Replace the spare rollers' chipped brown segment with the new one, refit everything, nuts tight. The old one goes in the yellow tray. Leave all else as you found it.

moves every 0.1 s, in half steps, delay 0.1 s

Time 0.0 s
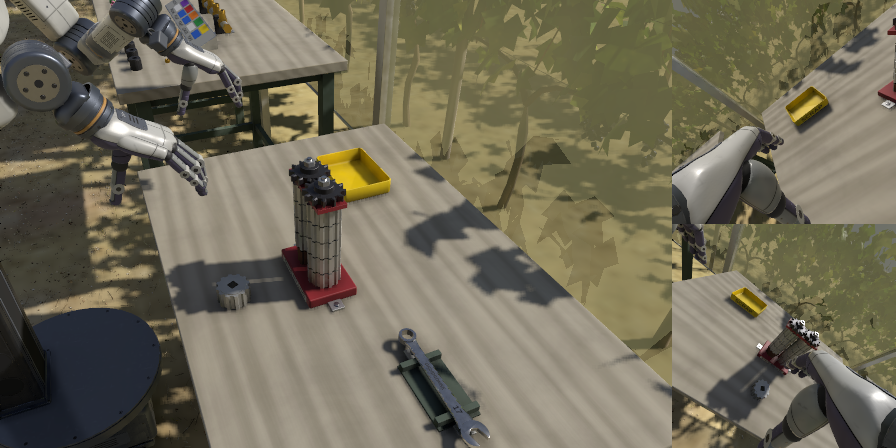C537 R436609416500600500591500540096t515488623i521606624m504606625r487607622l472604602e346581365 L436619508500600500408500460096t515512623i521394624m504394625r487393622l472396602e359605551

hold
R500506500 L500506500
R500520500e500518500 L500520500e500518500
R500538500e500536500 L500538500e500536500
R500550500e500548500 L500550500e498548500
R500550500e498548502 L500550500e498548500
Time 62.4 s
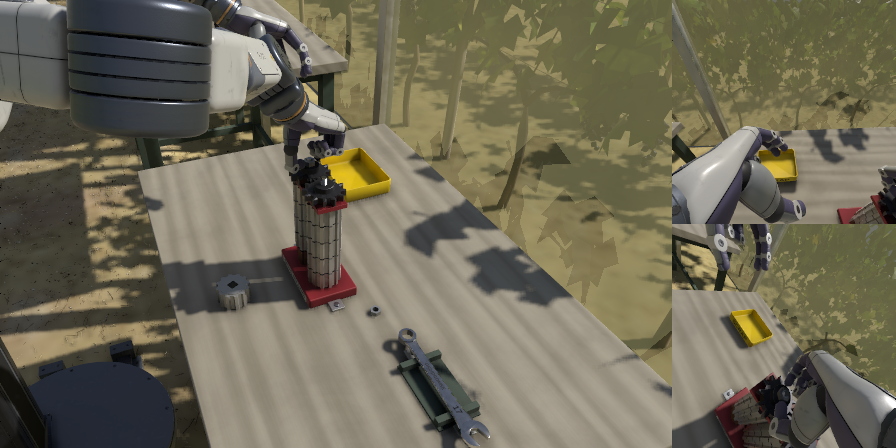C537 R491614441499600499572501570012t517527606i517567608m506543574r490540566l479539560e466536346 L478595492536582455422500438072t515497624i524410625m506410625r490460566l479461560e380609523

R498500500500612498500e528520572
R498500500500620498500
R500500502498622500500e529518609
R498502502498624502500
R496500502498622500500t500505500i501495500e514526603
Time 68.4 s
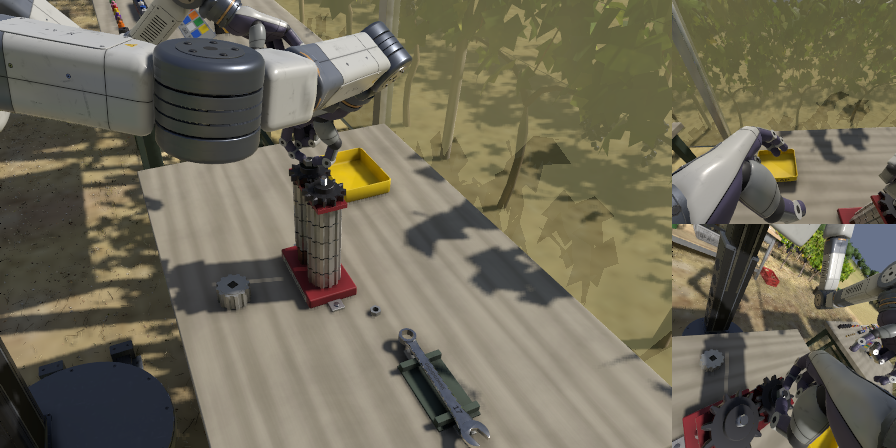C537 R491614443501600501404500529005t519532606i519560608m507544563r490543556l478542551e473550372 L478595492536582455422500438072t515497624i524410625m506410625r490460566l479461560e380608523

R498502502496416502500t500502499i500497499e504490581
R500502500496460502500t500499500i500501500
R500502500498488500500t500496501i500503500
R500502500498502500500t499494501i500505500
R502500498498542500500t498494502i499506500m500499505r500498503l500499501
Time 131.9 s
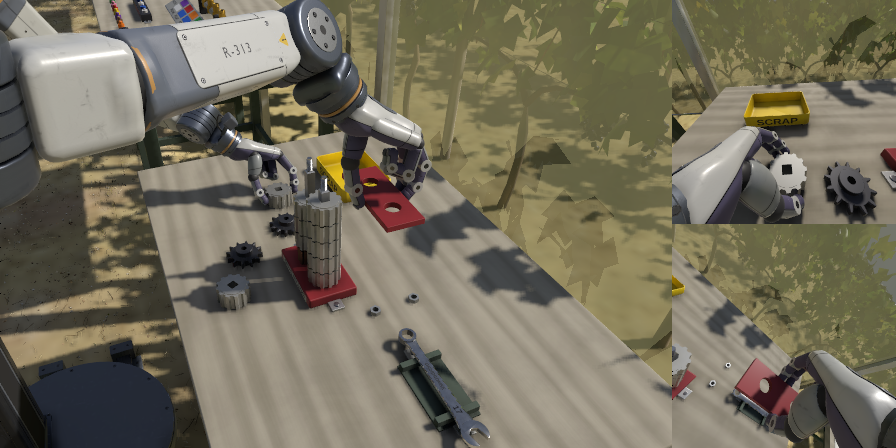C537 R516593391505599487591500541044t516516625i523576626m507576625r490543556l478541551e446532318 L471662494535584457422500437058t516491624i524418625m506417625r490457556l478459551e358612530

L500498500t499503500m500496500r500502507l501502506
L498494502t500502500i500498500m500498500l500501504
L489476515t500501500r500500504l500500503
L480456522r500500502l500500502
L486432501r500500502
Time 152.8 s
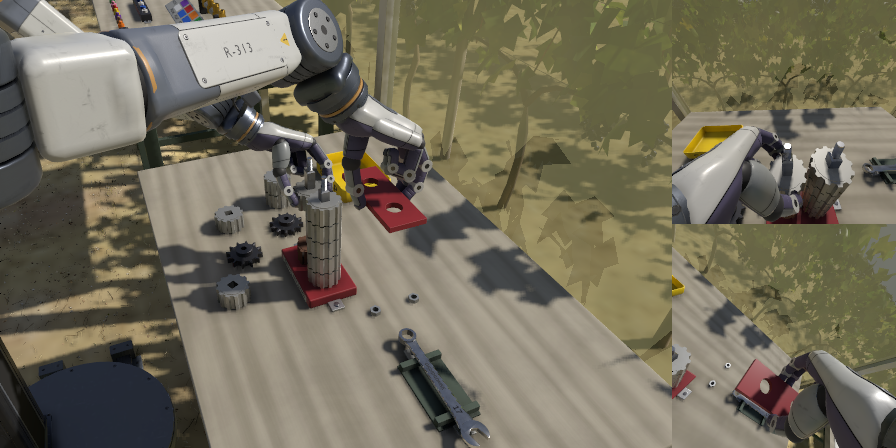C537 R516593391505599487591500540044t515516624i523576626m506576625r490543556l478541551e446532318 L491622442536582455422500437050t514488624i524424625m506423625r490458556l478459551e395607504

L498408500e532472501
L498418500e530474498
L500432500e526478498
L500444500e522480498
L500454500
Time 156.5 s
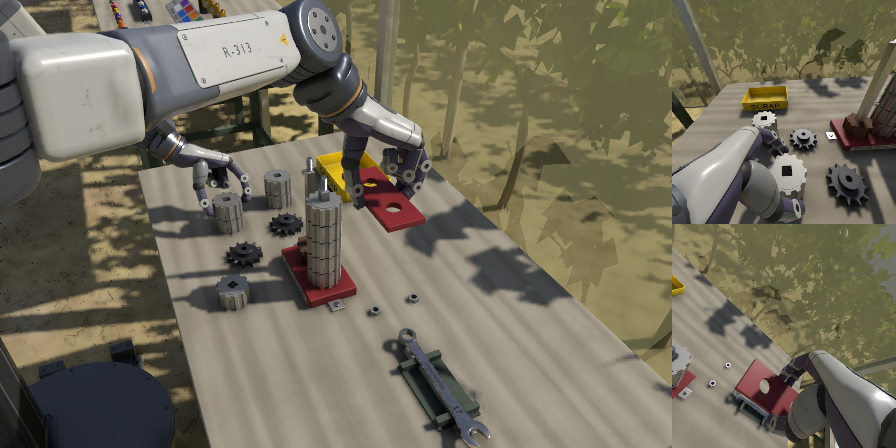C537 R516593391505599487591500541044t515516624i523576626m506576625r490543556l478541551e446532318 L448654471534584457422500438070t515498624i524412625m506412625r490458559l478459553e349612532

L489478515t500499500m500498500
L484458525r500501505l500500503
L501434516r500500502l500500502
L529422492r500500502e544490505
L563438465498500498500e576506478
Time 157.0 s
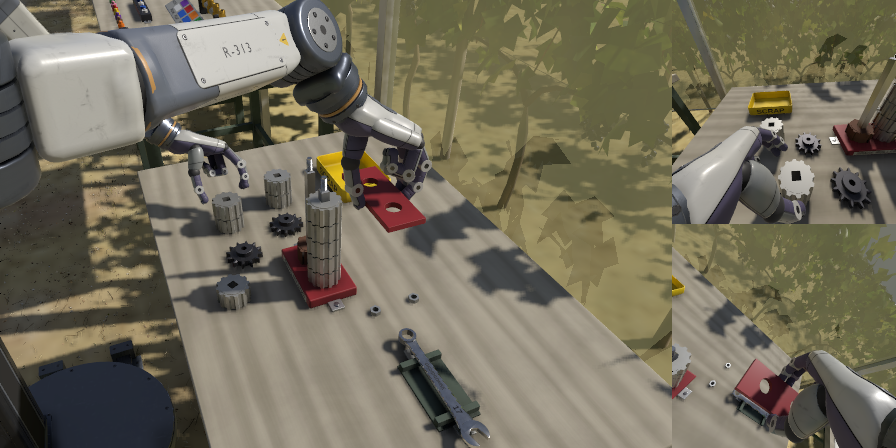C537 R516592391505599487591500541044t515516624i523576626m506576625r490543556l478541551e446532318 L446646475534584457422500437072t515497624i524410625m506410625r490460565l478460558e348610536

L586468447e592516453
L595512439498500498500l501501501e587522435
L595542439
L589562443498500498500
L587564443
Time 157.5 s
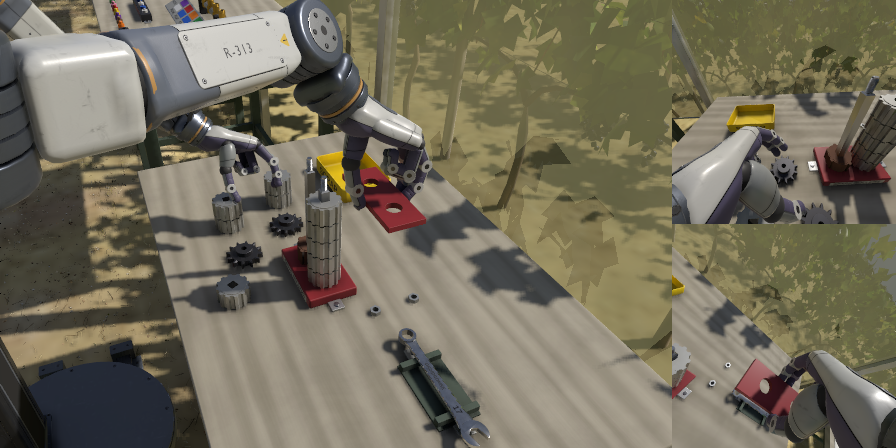C537 R516593391505599487591500540044t515516624i523576626m506576625r490543556l478541551e446532318 L466642463535583456422500437072t515497624i524410625m506410625r490460566l479461560e368613525

L579558444e560506429
L571548445e555500434
L556534452e545498441
L542526455e534496447
L531518460e530496454
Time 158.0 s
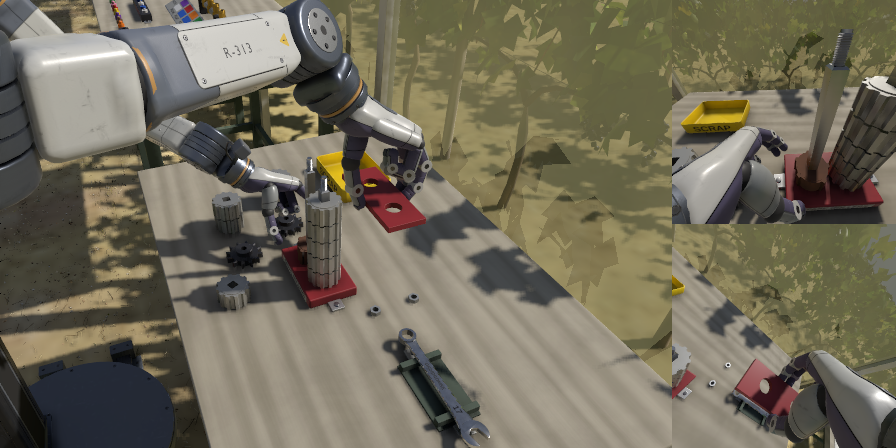C537 R516593391505599487591500540044t515516624i523576626m506576625r490543556l478541551e446532318 L486655448536582455422500438072t515497624i524410625m506410625r490460566l479461560e384614505

L527514464498500500500t500495500i500506500m500505500e525494460
L518508477e514498475
Lt500495500i500506500m500505500e505498490
Lt500495500i500506500m500505500
Lt500495500i500505500m500505500
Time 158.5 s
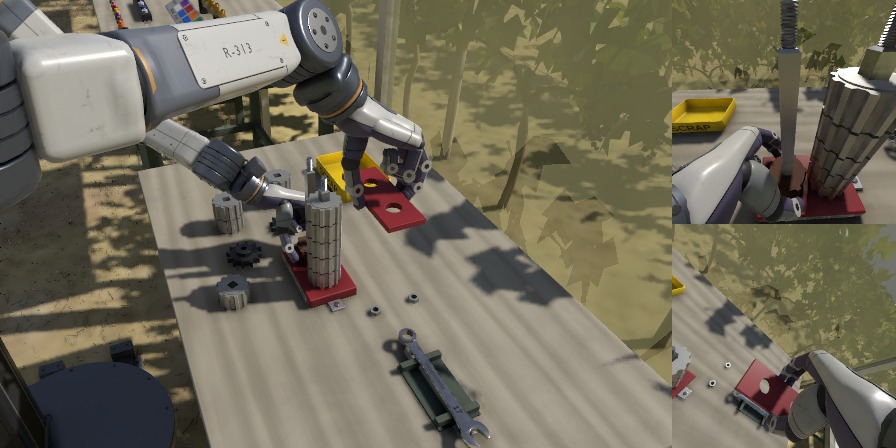C537 R516593391505599487591500541044t515516624i523576626m506576625r490543556l478541551e446532318 L491657442536582455422500438062t515492624i524416625m506415625r490460566l479461560e388613499

Li500505500m500505500
Lt500501500i500505500m500505500
Li500505500m500505500
Lt500496500i500501500m500501500
Lt501484499i499504500m500504499r500500498l500500498
Lt502474496i499509499m500508498r500500497l501500497
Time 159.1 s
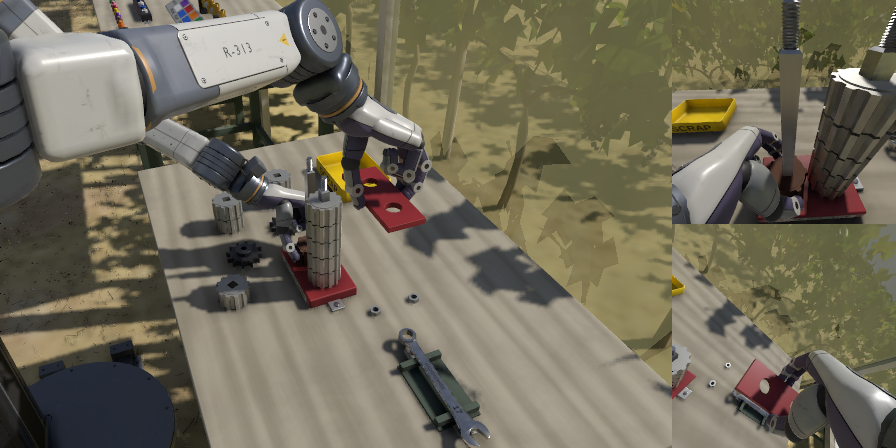C537 R516593391505599487591500541044t515516624i523576626m506576625r490543556l478541551e446532318 L491657443536582455422500438054t515491624i524422625m506422625r490460566l479461560e388613499

Lt502472495i499512498m500511497
L500500500t502472495i499514498m500514497r500500497l501499497
Li498515498r500500497
Ll500500498
Li498514498r500500497l500500498
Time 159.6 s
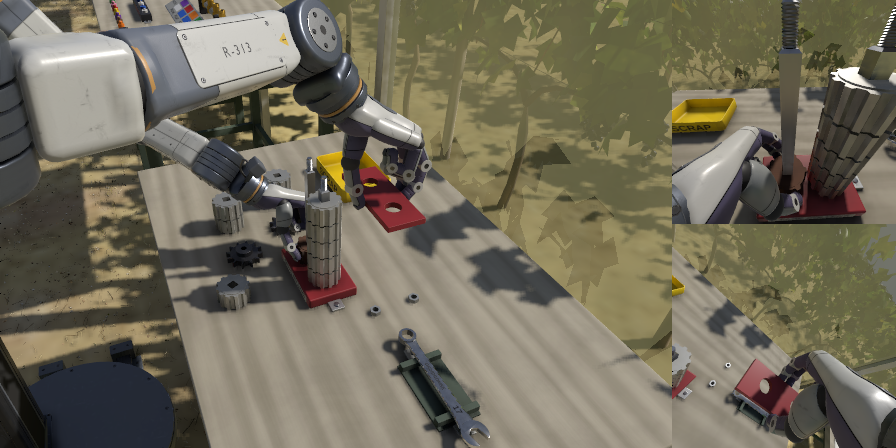C537 R516593391505599487591500540044t515516624i523576626m506576625r490543556l478541551e446532318 L491657442536582455422500438050t515487624i524423626m506422625r490460561l479460555e388613499

hold
Lr500499497l500499498
L500484500
L500456500
L500426500r500499498l500499498
L500408500e517484519
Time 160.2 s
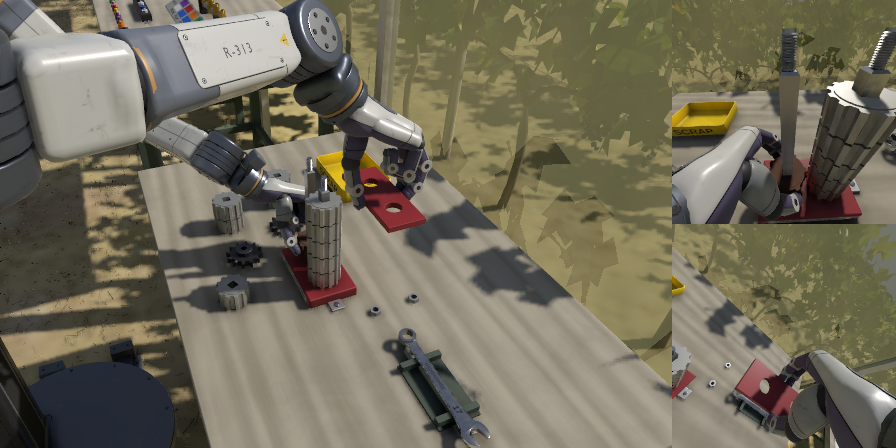C537 R516593391505599487591500541044t515516624i523576626m506576625r490543556l478541551e446532318 L491652442536582455422500437050t515487624i524423626m506422625r490459558l478460553e388613500

L500402500e522480520
L500400502r500499499l500499499e525478516
L500402500e525480510
L500400500e530476506
L500400500e532474505
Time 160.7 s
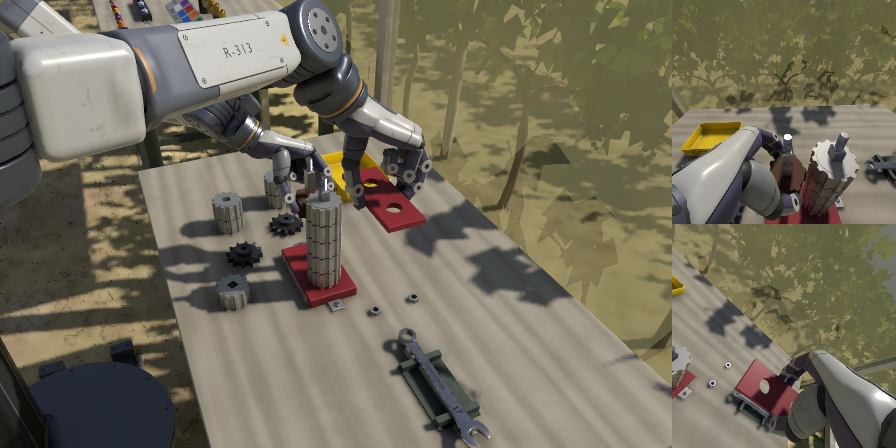C537 R516593391505599487591500540044t515516624i523576626m506576625r490543556l478541551e446532318 L491626442536582455422500437050t515487625i524423626m506422625r490458556l478458551e394608504

L500400500e534472503
L500410500e532472501
L500422500e528474498
L500438500e522478498
L498450500e518482497
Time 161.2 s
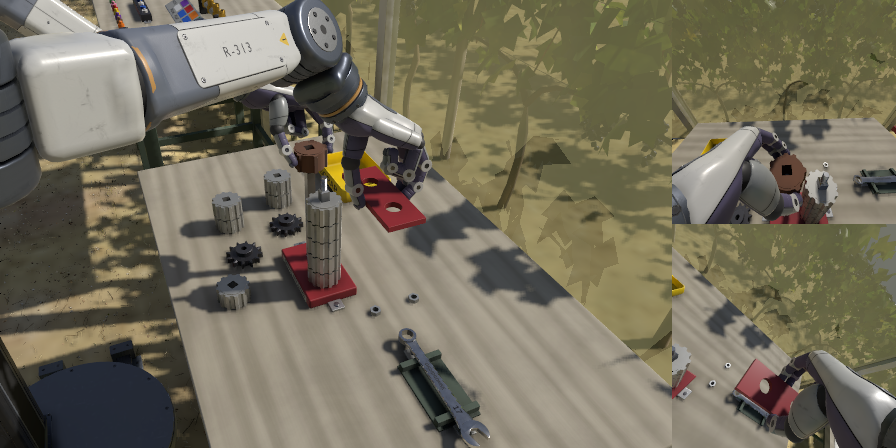C537 R516593391505599487591500541044t515516624i523576626m506576625r490543556l478541551e446532318 L491606443536582455422500437050t515487624i524423626m506422625r490458556l478458551e401602504

L498458500e516484497
L500460500e520480504
L502462506500498500500e523470518
L505464518500496500500e520466526
L512484545500492500500e505480533
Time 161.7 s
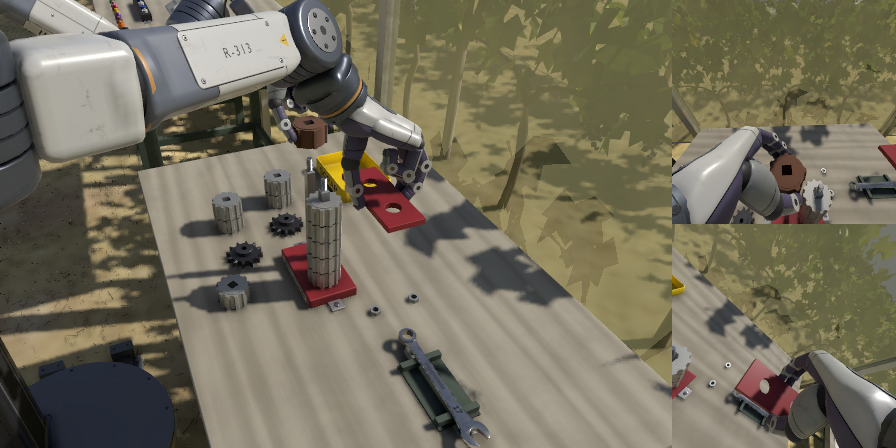C537 R516593391505599487591500540044t515516624i523576626m506576625r490543556l478541551e446532318 L491596443536582455422500437050t515487624i524423626m506422625r490458556l478458551e406597505

L520516580500486500500e485500541
L526542604502482500500e470512546
L529552615502480502500e466512545
L529552613500480502500e469510542
L529552613500478500500e471508540
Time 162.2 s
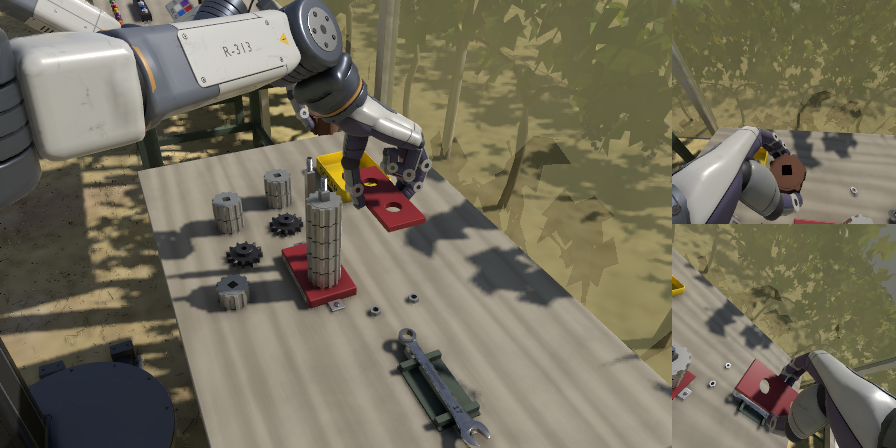C537 R516593391505599487591500541044t515516624i523576626m506576625r490543556l478541551e446532318 L497604468541582461433499426050t515487624i524423626m506422625r490458556l478458551e401596517

L529552611502478500500
L529554613502478500500
L527560609500480500500
L526568600500480500500
L525576594502478500500e487506507
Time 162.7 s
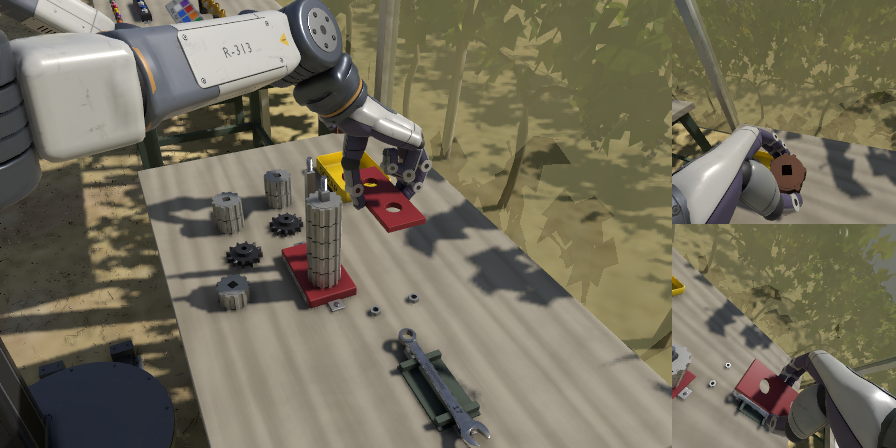C537 R516593391505599487591500540044t515516624i523576626m506576625r490543556l478541551e446532318 L504617493547583469445499416050t515487624i524423626m506422625r490458556l478458551e395598522

Rt500521496i500489497m499491498 L521586584502478502500e494506500
L520594580502478502500e497508492
L518598572500480500500e501510482
L514590553500484500500e506508478
L508578529e506508478
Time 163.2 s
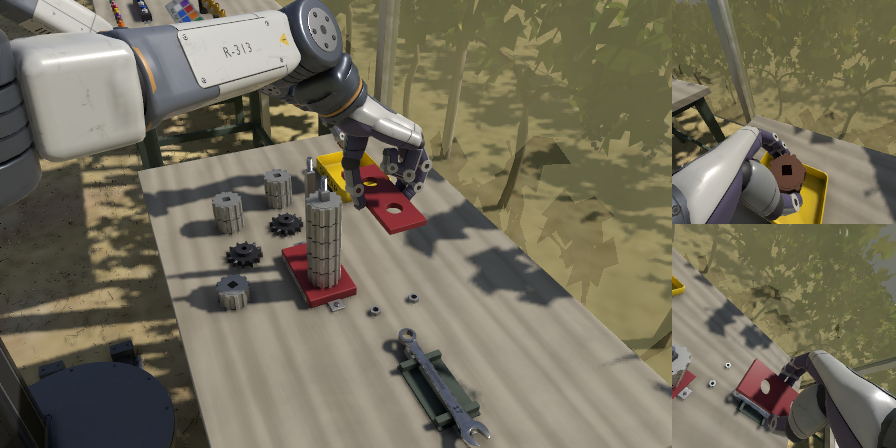C537 R516593391505599487591500540044t514516624i524575625m506576625r490543556l478541551e446532318 L510639514551583478461499408050t515487624i524423626m506422625r490458556l478458551e394600521

L503554510
hold
L498504500
hold
L498500500502498500500
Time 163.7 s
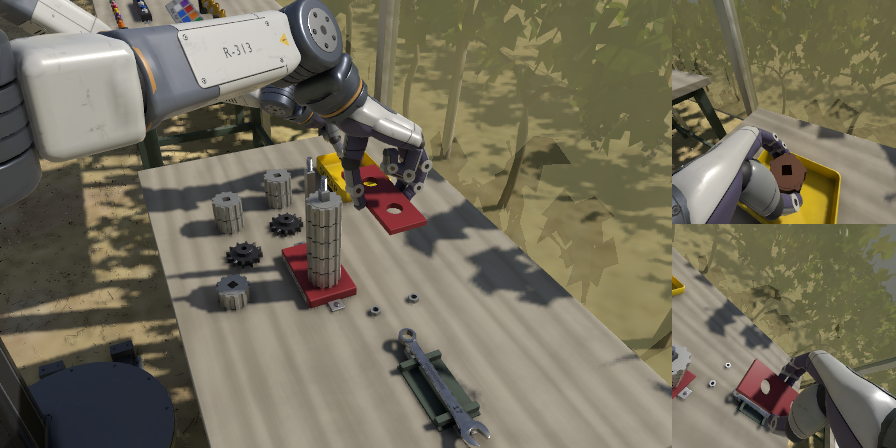C537 R516593391505599487591500541044t514516624i524575625m506576625r490543556l478541551e446532318 L510649516551583479463499407050t515487624i524423626m506422625r490458556l478458551e395601518

hold
L500498498500500500500
Rt503521496m500490497
hold
L500502500
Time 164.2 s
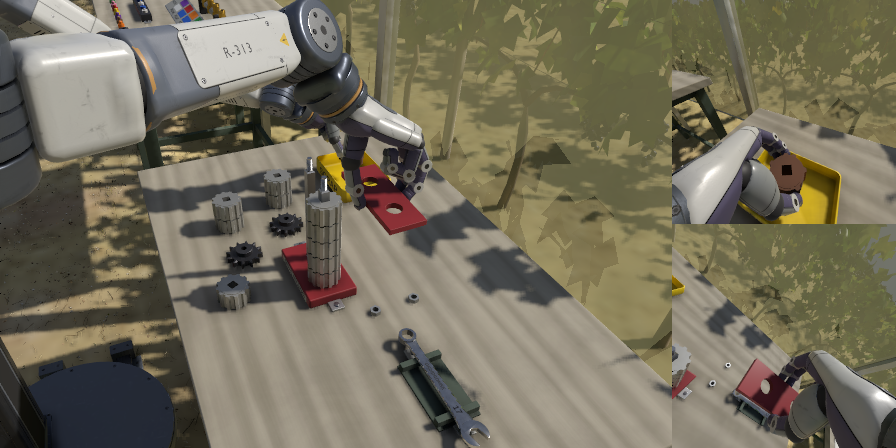C537 R516593391505599487591500541044t514516624i524576625m506576625r490543556l478541551e446532318 L510649516551584480464500407050t515487624i524423626m506422625r490458556l478458551e395601518

L500520500
L500540498
L500552496
L500548498
L500538500
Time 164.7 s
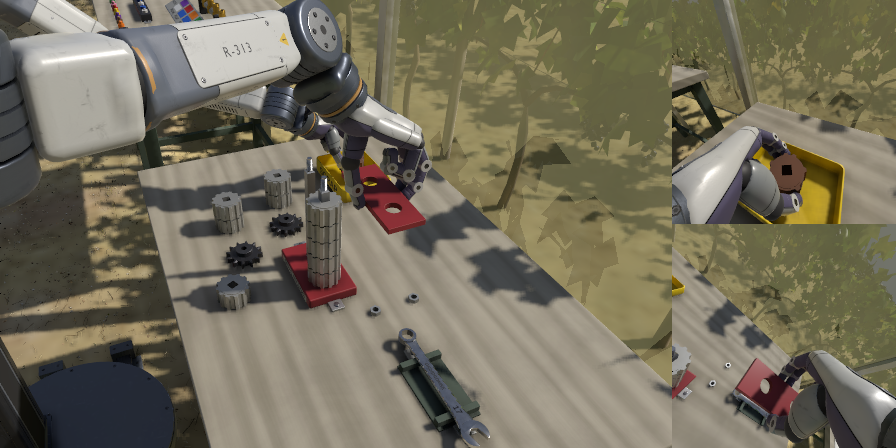C537 R516593391505599487591500540044t515516624i524576625m506576625r490543556l478541551e446532318 L511658516551584480463500407050t515487624i524423626m506422625r490458556l478458551e396602514

L500526500
hold
hold
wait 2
Lt501486498i500507499m500507498
Lt499500500i500501500m500501500
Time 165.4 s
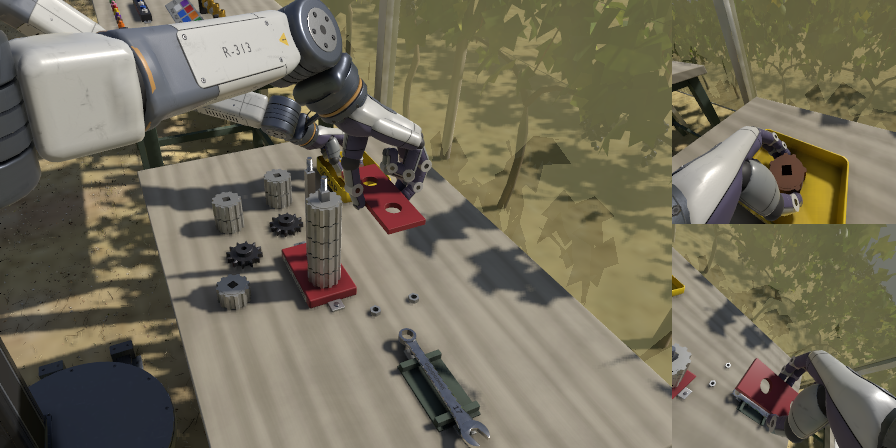C537 R516593391505599487591500541044t515516624i524576625m506576625r490543556l478541551e446532318 L511661516551584480464500407050t515488624i524423626m506422625r490458556l478458551e396603513

Lt500502500i500498500m500498500
Lt500504500i499496500m500496500
Lt500508500i499488500m500490500r500501502l500501501
L500498500t500508500r500503503l501503503
Lt500503500i500494500r500502506l500502504
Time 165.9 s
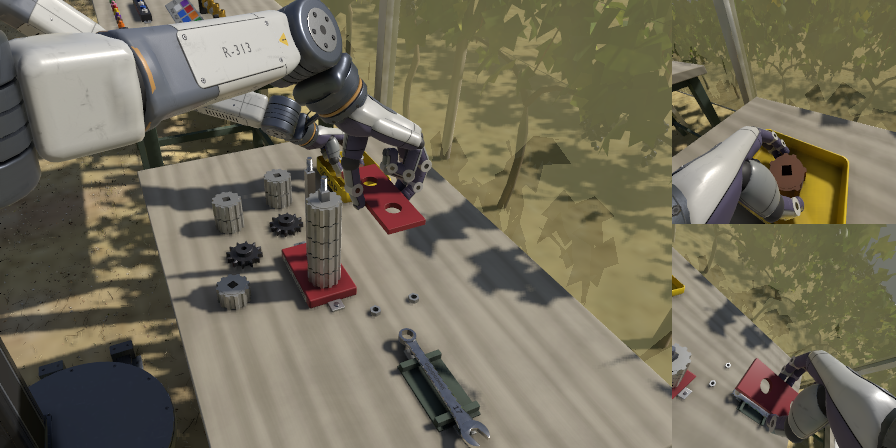C537 R516593391505599487591500540044t515516624i524576625m506576625r490543556l478541551e446532318 L511661516551584480464500407065t515494625i523415626m506415626r490458557l478458551e396603513

L500492500t500501500i500497500m500497500l501502506
L500470500r500500503
L500442500r500500502l501500504e494492528
L498416500500504500500r500500502l500500502e491488539
L493406491500508500500r500500502l500500502e487488541
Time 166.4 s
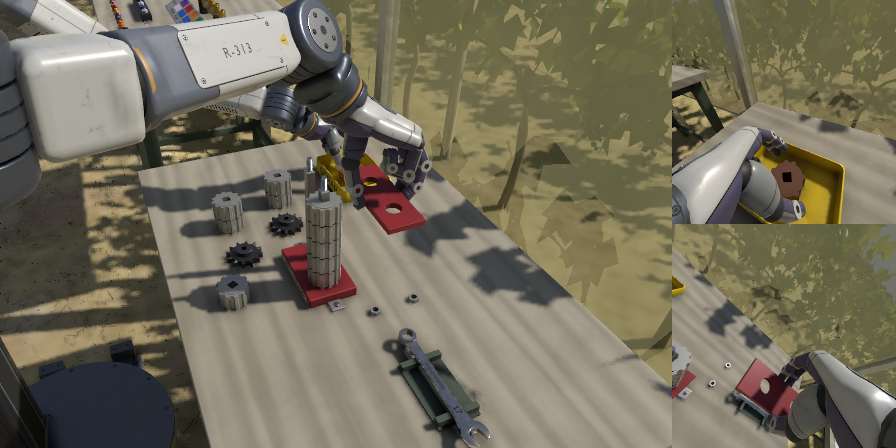C537 R516593391505599487591500541044t515516624i524576625m506576625r490543556l478541551e446532318 L511653516551584480464500407072t514497625i523410626m506410626r490460563l479461558e395602515

L471436460500514500500r500500502e472506530
L446474423500518498500r500500502e456524519
L430502400498520500500e447534508
L426508396498520498500e450534500
L426512396498520500500e452532496
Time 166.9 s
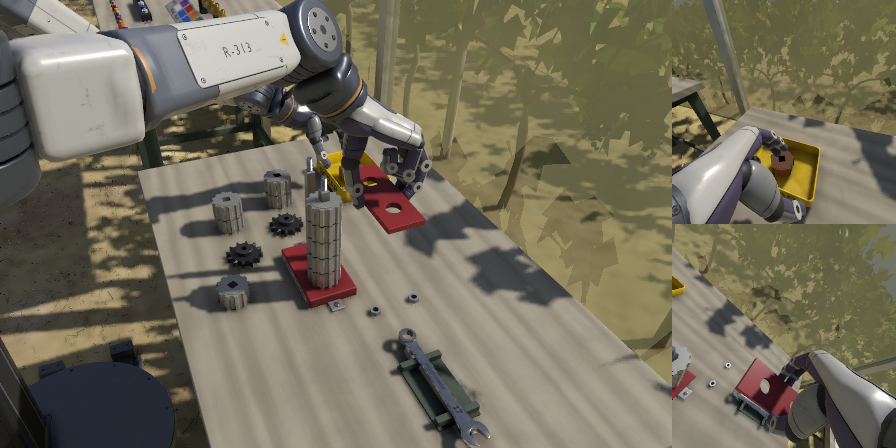C537 R516593391505599487591500541044t515516624i524576625m506576625r490543556l478541551e446532318 L498643498548583472450500413072t514497625i523409626m506410626r490460566l479461560e385606522

L428512396498522500500e456530493
L428510396498522500500e461528489
L428510398500520500500e463526485
L428512396500520500500e467524481
L428510394498520498500e470524480
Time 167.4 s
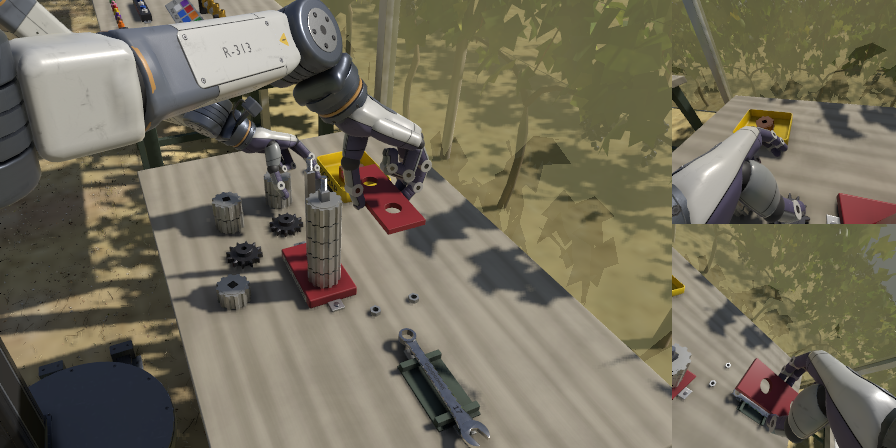C537 R516593391505599487591500540044t515516624i524576625m506576625r490543556l478541551e446532318 L482645474544583465437500422072t514497625i523409626m506410626r490460566l479461560e377612519

L428510396498520498500e470524478
L428510398498520500500e472522474
L426512396500522500500e474520470
L428512396500522500500e476520468
L428510396498520500500e479520464
